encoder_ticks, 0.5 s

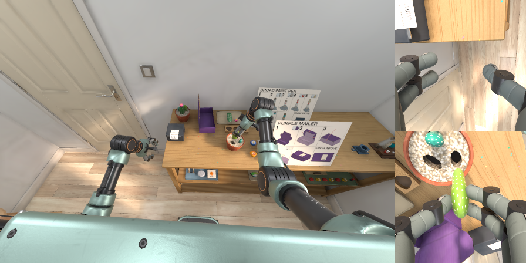R joints 33 3 73 16 -102 -149, 603 -202 195, 8 24 -97, -88 47 4, 12, tips 0 -16 145, 12 13 146, -12 13 146. L joints -5 18 113 25 -82 1, 478 272 159, 40 -16 -90, -90 9 -42, 50, tips 0 34 145, 12 -33 146, -12 -33 146. Torso joints 914. Base. Head 3 53. Camera 128 5 817, 60 3 -80, 6 -100 0
2426,2077,2883,2233,893,357,12,0,-16,145,12,13,146,-12,13,146,1990,2258,3336,2335,1114,2054,50,0,34,145,12,-33,146,-12,-33,146,914,0,0,2048,2084,2650

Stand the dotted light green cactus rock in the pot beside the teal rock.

2415,2082,2862,2234,925,304,0,0,11,131,12,-8,136,-12,-9,135,1989,2259,3336,2335,1114,2054,50,0,34,145,12,-33,146,-12,-33,146,914,0,0,2048,2086,2650
